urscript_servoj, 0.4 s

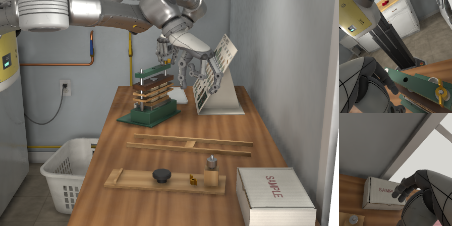R joints 91 69 -87 111 63 -81 97, 703 -297 301, 0 0 -100, 86 -51 0, 66, tips 12 10 134, 26 92 136, 7 92 135, -11 44 71. L joints 87 58 -85 69 132 -106 -123, 631 342 230, 0 0 -100, 90 44 0, 13, tips 15 -31 134, 16 -72 135, 7 -48 71, -11 -45 64. Torso joints 732. Base. Camera 606 -1577 639, 2 95 -31, 100 -2 0
servoj([1.5806, 1.1997, -1.5098, 1.9430, 1.0936, -1.4105, 1.6895]) # right
rq_move(93) # right
set_thumb([0.012, 0.010, 0.134]) # right
set_index([0.026, 0.092, 0.136]) # right
set_middle([0.007, 0.092, 0.135]) # right
set_ring([-0.011, 0.044, 0.071]) # right
servoj([1.5255, 1.0101, -1.4807, 1.2122, 2.3124, -1.8463, -2.1468]) # left
rq_move(224) # left
set_thumb([0.015, -0.031, 0.134]) # left
set_index([0.016, -0.072, 0.135]) # left
set_middle([0.007, -0.048, 0.071]) # left
set_ring([-0.011, -0.045, 0.064]) # left
set_torso([0.732])
set_base([0.000, 0.000, 0.0000])

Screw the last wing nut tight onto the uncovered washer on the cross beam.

servoj([1.5805, 1.2005, -1.5096, 1.9440, 1.0933, -1.4105, 1.6900]) # right
rq_move(92) # right
servoj([1.5057, 0.8929, -1.4552, 1.2738, 2.3512, -1.6143, -1.8550]) # left
rq_move(219) # left
set_thumb([0.016, -0.030, 0.134]) # left
set_middle([0.007, -0.047, 0.077]) # left
set_ring([-0.011, -0.043, 0.070]) # left
set_base([0.000, 0.000, 0.0004])
